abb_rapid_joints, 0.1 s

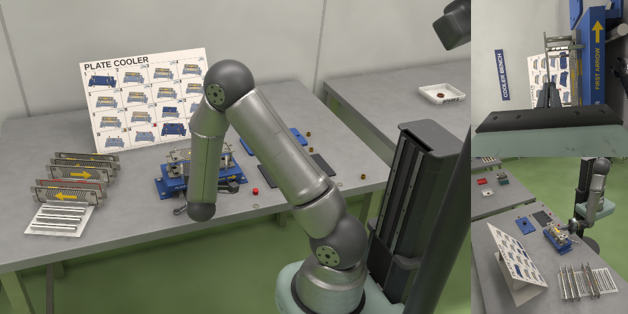R joints 51 39 -1 134 54 -85 84, 199 -489 110, -26 -97 0, -1 1 -100, 2. Torso joints 462. Camera 461 558 856, -27 -77 -57, -95 32 2
MoveAbsJ [51.0,38.9,-0.5,134.1,53.9,-85.4,84.1], vmax, fine, tool0;
g_MoveTo 2.1;
Set_torso [462.0];

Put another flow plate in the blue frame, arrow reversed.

MoveAbsJ [51.0,39.8,-0.5,133.9,53.9,-85.5,84.6], vmax, fine, tool0;
g_MoveTo 0.2;
